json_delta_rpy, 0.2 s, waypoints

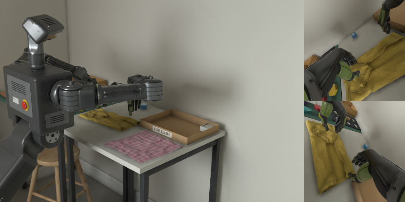R 524 -14 77, 1 6 -100, 66 75 5, 36, tips 15 22 125, 21 73 126, 4 73 125, -12 73 122, -28 75 110. L 482 177 70, 6 -7 -100, -100 0 -6, 26, tips 15 -26 125, 21 -67 125, 4 -67 125, -12 -68 122, -28 -71 109. Base. Camera -737 -1421 753, 67 67 -31, 71 -71 2

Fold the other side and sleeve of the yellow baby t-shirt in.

{"right": {"position": {"x": 4.3, "y": -4.2, "z": 2.0}, "rotation": {"roll": -1.0, "pitch": -0.2, "yaw": 8.0}, "thumb": {"thumb_x": 0.1, "thumb_y": -0.6, "thumb_z": 0.1}, "index": {"index_x": 0.0, "index_y": -0.1, "index_z": 0.0}, "middle": {"middle_x": 0.0, "middle_y": 0.1, "middle_z": -0.3}, "ring": {"ring_x": 0.0, "ring_y": -0.1, "ring_z": 0.0}, "little": {"little_x": 0.1, "little_y": -0.2, "little_z": 0.0}}, "left": {"position": {"x": 3.6, "y": -10.6, "z": 0.0}, "rotation": {"roll": 0.0, "pitch": 0.1, "yaw": -0.5}, "grip": 0.23, "thumb": {"thumb_x": 0.5, "thumb_y": -3.1, "thumb_z": -0.5}, "index": {"index_x": 0.0, "index_y": 3.1, "index_z": -0.5}, "middle": {"middle_x": 0.0, "middle_y": 1.8, "middle_z": 0.0}, "ring": {"ring_x": 0.0, "ring_y": 0.7, "ring_z": -0.1}, "little": {"little_x": 0.0, "little_y": 3.3, "little_z": -0.1}}, "base": {"forward": 0.5, "left": 0.0, "turn_left": 0.0}}
